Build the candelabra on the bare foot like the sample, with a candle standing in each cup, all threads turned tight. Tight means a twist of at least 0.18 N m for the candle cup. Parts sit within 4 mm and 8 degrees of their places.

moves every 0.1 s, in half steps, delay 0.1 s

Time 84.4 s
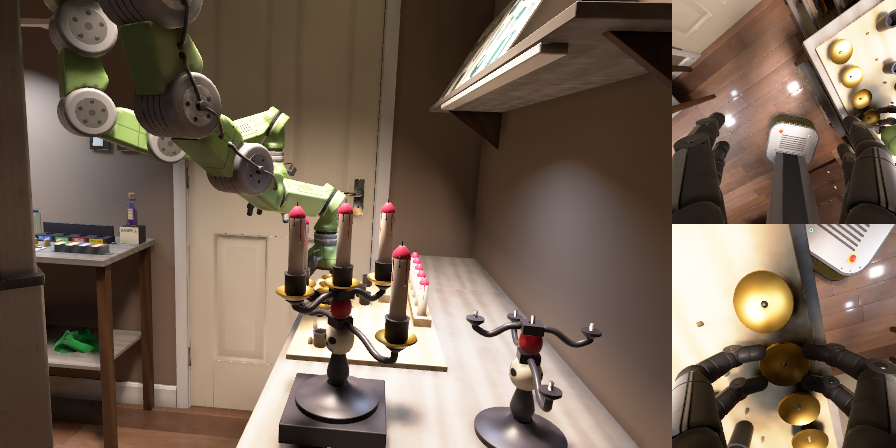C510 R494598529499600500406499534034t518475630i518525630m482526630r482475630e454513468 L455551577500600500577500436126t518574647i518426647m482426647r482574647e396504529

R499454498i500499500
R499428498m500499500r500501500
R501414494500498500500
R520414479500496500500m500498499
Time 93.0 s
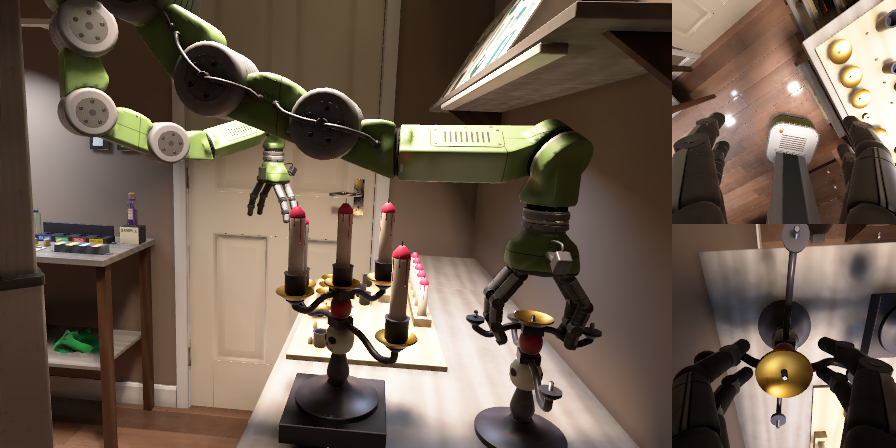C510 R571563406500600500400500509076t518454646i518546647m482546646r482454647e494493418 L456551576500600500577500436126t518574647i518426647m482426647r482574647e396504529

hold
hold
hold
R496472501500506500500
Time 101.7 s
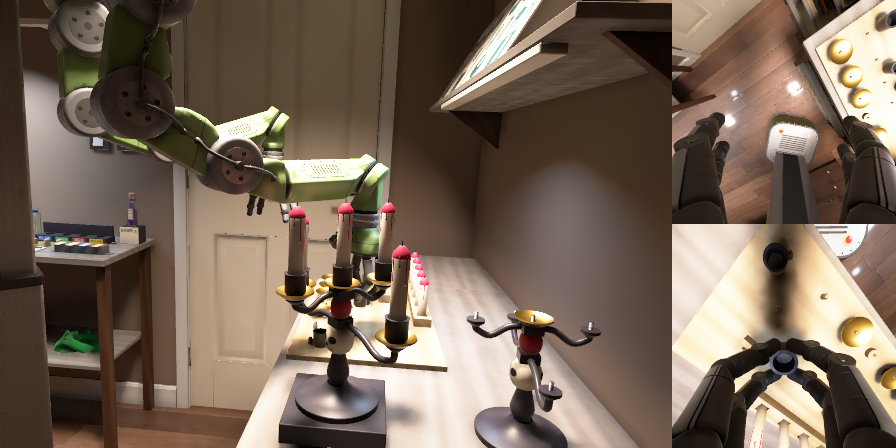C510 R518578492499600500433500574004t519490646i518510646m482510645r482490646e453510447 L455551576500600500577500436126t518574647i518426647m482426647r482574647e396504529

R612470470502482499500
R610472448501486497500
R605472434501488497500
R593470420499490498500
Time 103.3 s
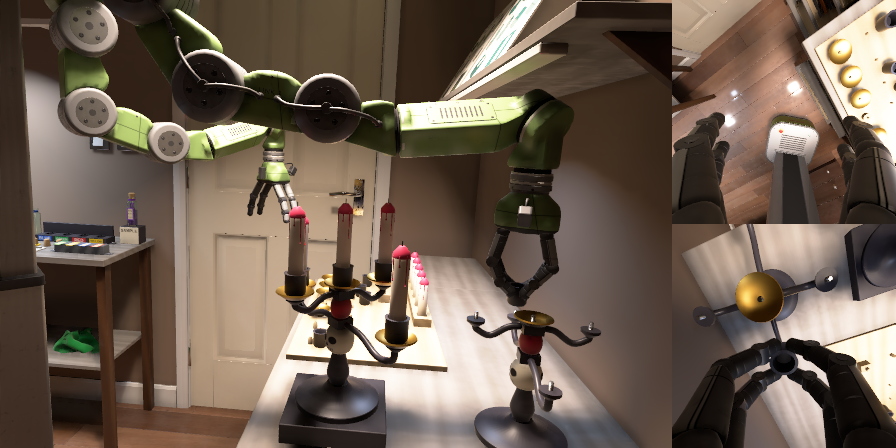C510 R572551421500600501408499538004t519490646i518510645m482510645r482490646e494488426 L456551576500600500577500436126t518574647i518426647m482426647r482574647e396504529

R505480453499494498500
R500488476499496498500
hold
hold
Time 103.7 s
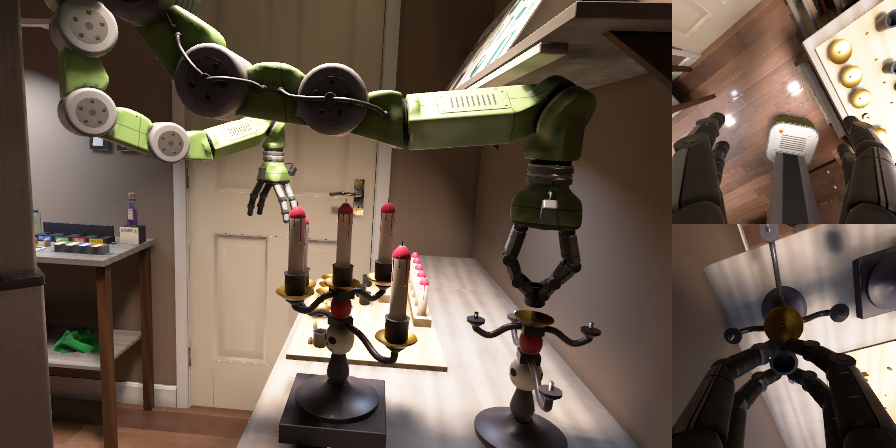C510 R574549413500600501406500534004t519490646i518510645m482510645r482490646e496485421 L456551576500600500577500436126t518574647i518426647m482426647r482574647e396504529

Rm501496498
hold
hold
R496496501
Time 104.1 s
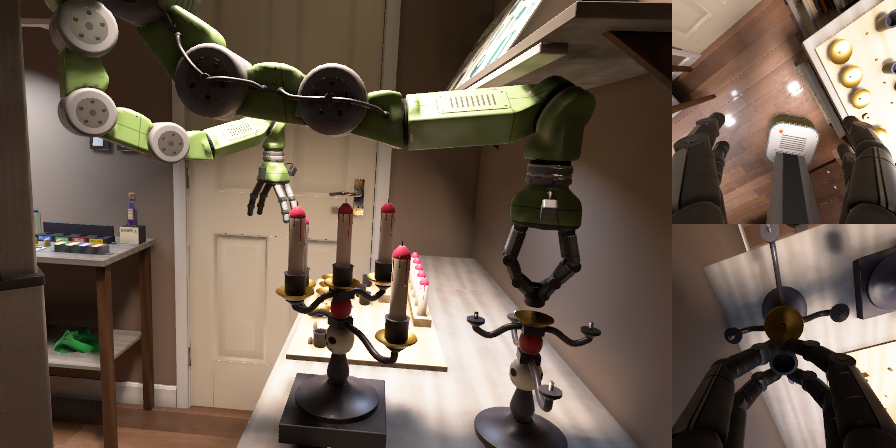C510 R574549413500600500406500534004t519490646i518510645m482510645r482490646e496485421 L456551576500600500577500436126t518574647i518426647m482426647r482574647e396504529

R494496502
hold
hold
hold
hold
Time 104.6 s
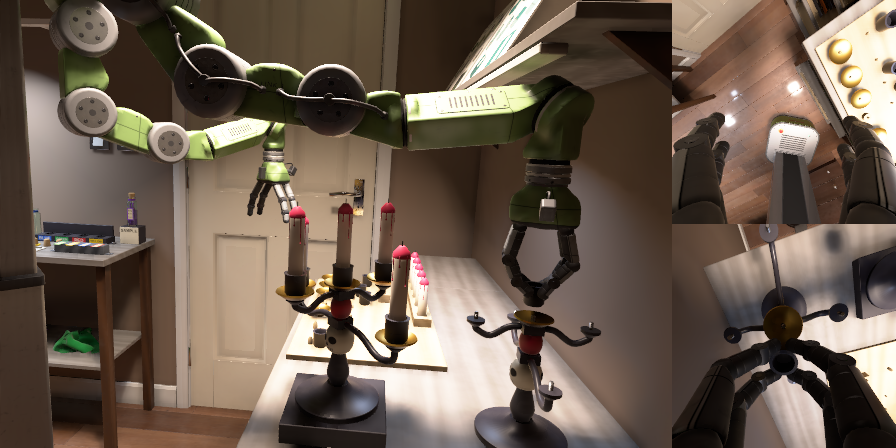C510 R573548413500600500406500534004t519490646i518510645m482510645r482490646e496485421 L456551576500600500577500436126t518574647i518426647m482426647r482574647e396504529

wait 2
R491496487
R488496475
R485496467
R486498468
R489496476
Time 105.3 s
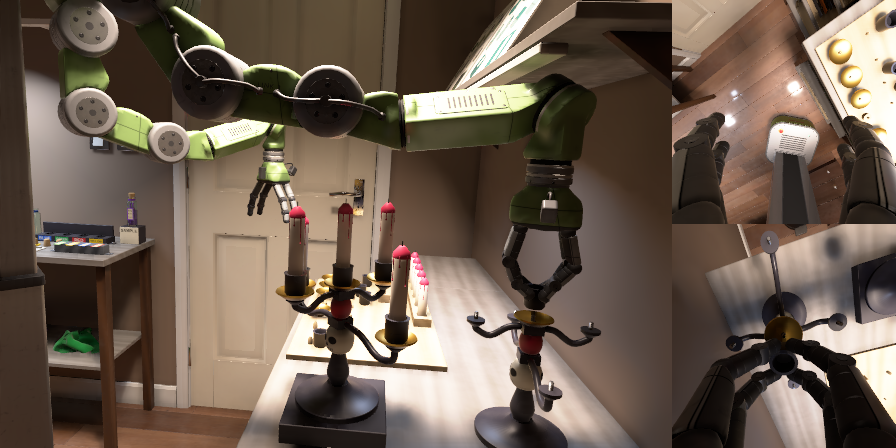C510 R572548409500600500406500534004t519490646i518510645m482510645r482490646e495486419 L456551576500600500577500436126t518574647i518426647m482426647r482574647e396504529

R491498487i501496499m501497499r501505499
R494502494
R494506499
R496510501t499503499i501496498m501496498r501504498
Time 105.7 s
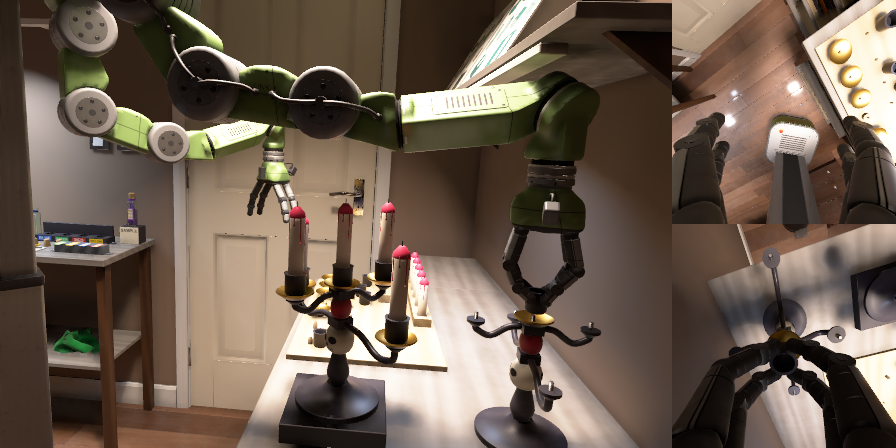C510 R571549405500600500406500534004t519490646i518510646m482510645r482490646e494486418 L456551576500600500577500436126t518574647i518426647m482426647r482574647e396504529

R496510501i501495498m501496498r501504498
R496506501
R497500499500500500500i501496498m501496498r501504498
Ri501496498m501495498r501504498
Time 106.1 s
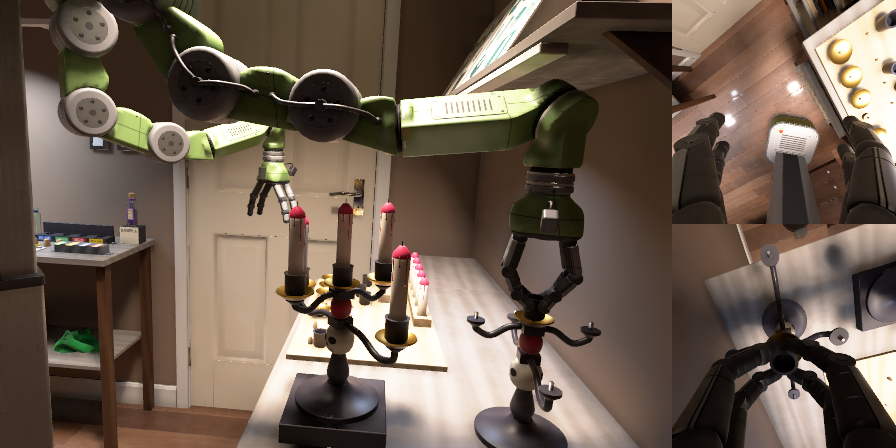C510 R571551406500600500406500534003t518490646i518510646m482510645r482490646e494487418 L456551576500600500577500436126t518574647i518426647m482426647r482574647e396504529

Ri501496499m501495499r501504499
R497498499500508500500
R497498499500546500500i501496499m501495498r501504499
R497498499500590500500i501495499m501494498r501504499
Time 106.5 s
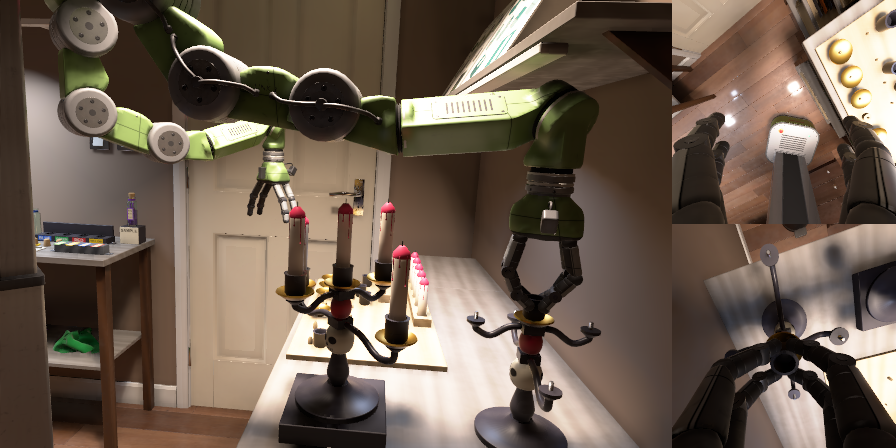C510 R571551406500600500406500534004t518490646i518510646m482511645r482491646e494487418 L455551576500600500577500436126t518574647i518426647m482426647r482574647e396504529

R497498499500614500500i501495498m501494497r501503498e503490501
R497498499500620500500i501495498m501494497r501503498
R498498501500620500500i501495498m501494498r501503499
R498498501500620500500
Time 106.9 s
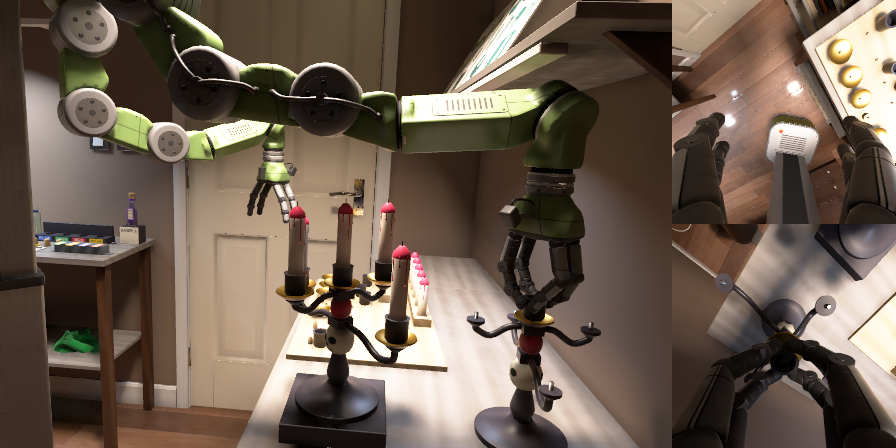C510 R571551406500600500453500588003t518490646i518510646m482510645r482491645e494485418 L455551576500600500577500436126t518574647i518426647m482426647r482574647e396504529

R500498500499620498500
R499498498499620498500e503498501
R499498498499620498500
R499498498500620500500
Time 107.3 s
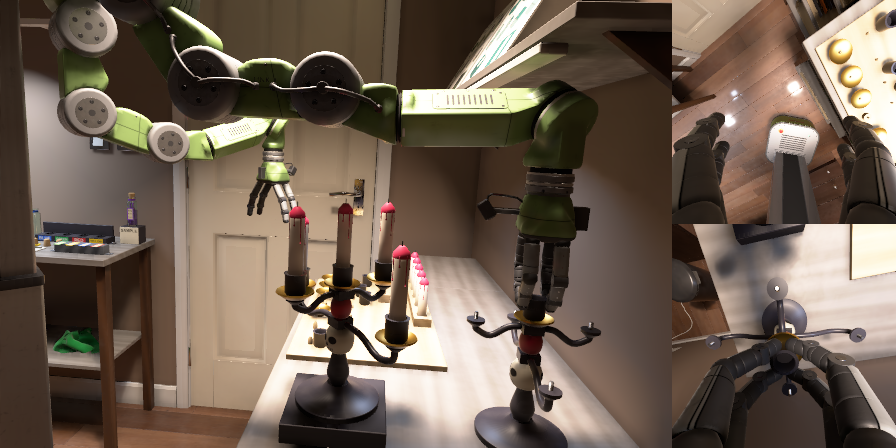C510 R571551406500600499534501594003t518490646i518509646m482510646r482491646e495482418 L455551576500600500577500436126t518574647i518426647m482426647r482574647e396504529

R501498497500620500500
R501498497500620500500i501496498m501495498r501504498
R499498498499620498500i501497499m501496498r501504498
R498498497499622498500
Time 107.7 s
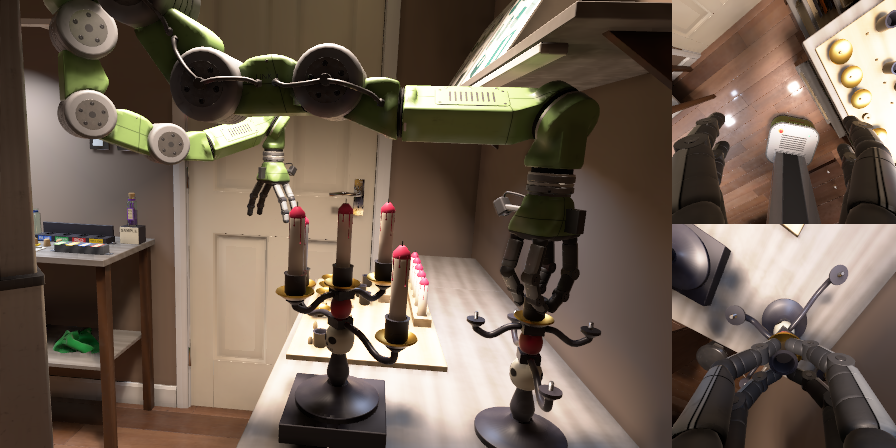C510 R571551406499600499593501537003t518490646i518509646m482509645r482491646e496479418 L455551576500600500577500436126t518574647i518426647m482426647r482574647e396504529

R498498497499620498500
R498498497499620498500
R498498497499620498500
R498498497499620498500
